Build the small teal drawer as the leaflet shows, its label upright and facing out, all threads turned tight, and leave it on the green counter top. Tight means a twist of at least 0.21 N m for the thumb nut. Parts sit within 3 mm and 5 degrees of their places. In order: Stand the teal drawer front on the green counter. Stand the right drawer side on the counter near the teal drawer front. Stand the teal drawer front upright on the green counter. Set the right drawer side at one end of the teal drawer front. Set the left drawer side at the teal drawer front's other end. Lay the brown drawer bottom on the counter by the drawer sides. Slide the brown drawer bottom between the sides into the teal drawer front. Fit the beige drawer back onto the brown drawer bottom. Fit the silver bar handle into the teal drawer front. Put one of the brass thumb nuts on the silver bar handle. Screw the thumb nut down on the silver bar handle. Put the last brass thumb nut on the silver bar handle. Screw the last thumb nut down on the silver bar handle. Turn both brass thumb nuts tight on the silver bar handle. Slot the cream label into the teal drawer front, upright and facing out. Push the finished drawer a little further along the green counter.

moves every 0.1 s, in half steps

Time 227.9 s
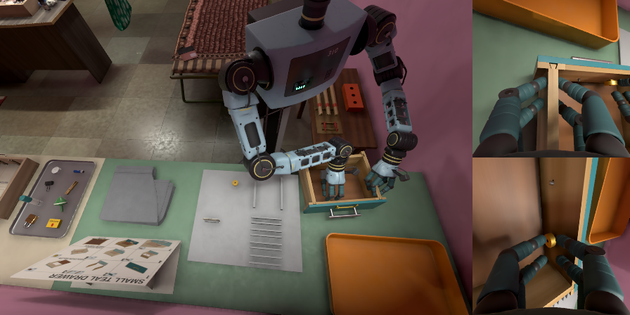C562 R586717315501584446502446416013t518485631i519514631m481515631r481485631e512660327 L630715319479580444404473497008t519512631i519487631m481482630r481506630e648658425

R565530500
R528542500
R490534502
R472520502
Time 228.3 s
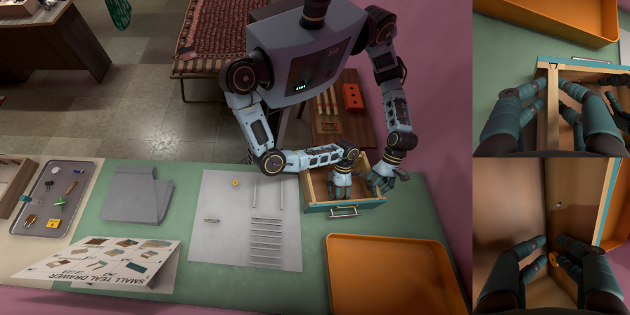C562 R594722315502584446503446416013t518485631i519515631m481516631r481485631e520660331 L630715319479580444404473497008t519512631i519487631m481482630r481506630e648659425

R472508502
R477508499
Rm500497499
Rm500496499
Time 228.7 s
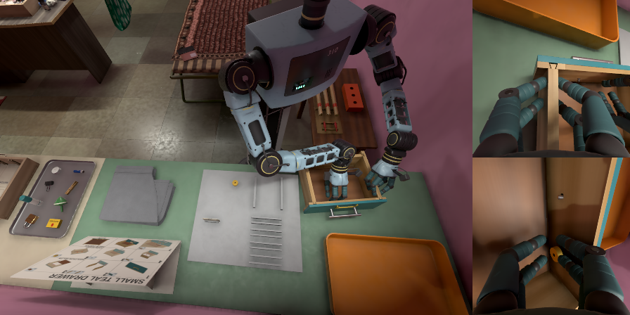C562 R591722316502584446503446416013t518485631i519515631m481518631r481485631e517660330 L630715319479580444404473497008t519511631i519487631m481482630r481506630e648659425

Rm500495499
Rm500494500
R487504497
R477500499m500493500
R466502497m500493499
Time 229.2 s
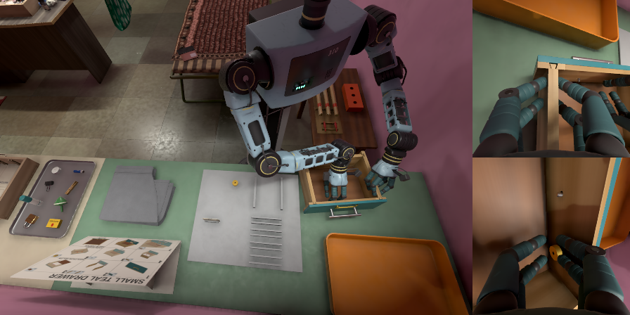C562 R590722315502584446503446416013t518485631i519515631m481517632r481485631e516661330 L630715319479580444404473497008t519512631i519487631m481482630r481506630e648659425

R459506499m500493499
R455508501m500493498
R453506503m500497499
R463502503m500502500
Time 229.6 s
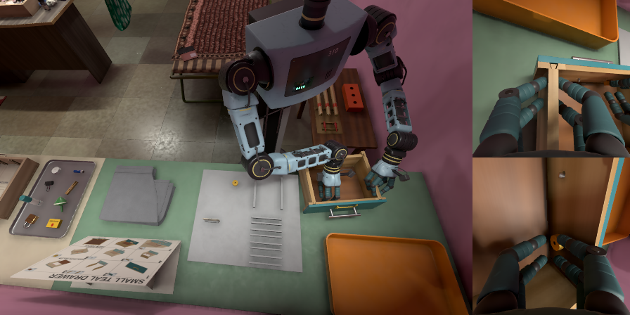C562 R584722316503584446503446416015t518485631i519517631m481511630r481485631e510661328 L630715319479580444404473497008t519512631i519488631m481482630r481506630e648659425

Rm500504501
hold
R490506497i500496500m500502500
hold
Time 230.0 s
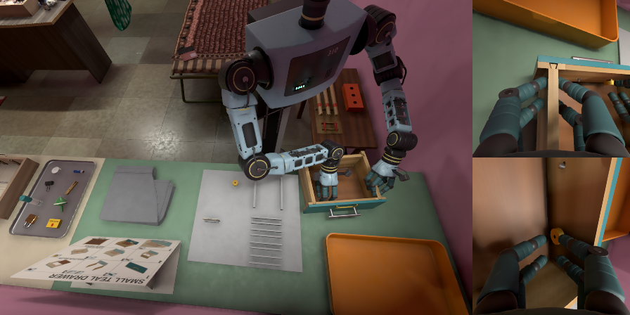C562 R582722316503584446502446416017t518485631i519518631m481515631r481485631e507662328 L630715319479580444404473497008t519512631i519488631m481482630r481506630e648659425

Ri500495500 Li500535479r500463468
Ri500494500
hold
Ri500493499
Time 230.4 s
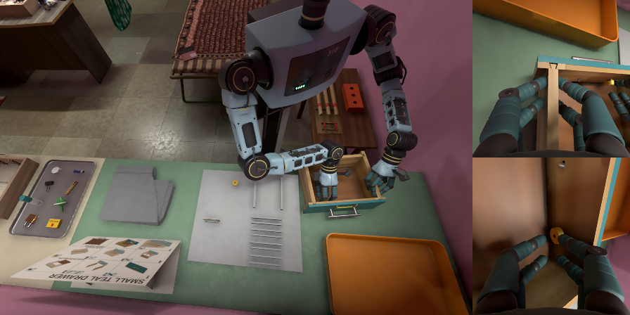C562 R582722316503584446502446416016t518485631i519518632m481515631r481485631e507662328 L630715319479580444404473497008t519512631i519487631m481482630r481506630e648659425

R497502497
R501488498i500493499e506492492
R508476499i500493499
R520470501i500493498
